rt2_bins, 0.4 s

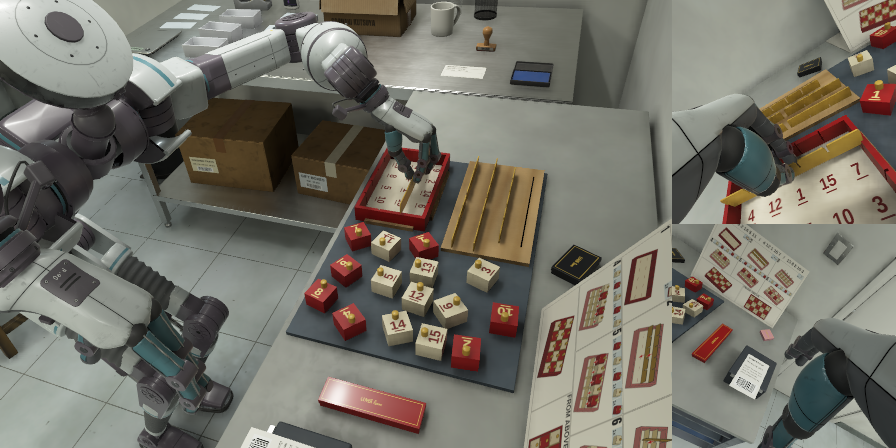R 590 -416 284, -1 0 -100, 100 0 -1, 119, tips 21 -14 152, 30 130 154, 6 130 155. L 703 298 70, 10 -2 -99, -99 -6 -10, 0, tips 22 -49 153, 33 -66 155, 9 -68 154. Base. Camera 956 -644 765, -33 69 -65, 93 36 -9

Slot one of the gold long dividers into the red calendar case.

0 128 128 128 128 128 128 0 128 128 128 128 128 128 128 128 128 128 128 122 128 128 128 255 128 128 128 128 128 128 128 128 128 128 128 128
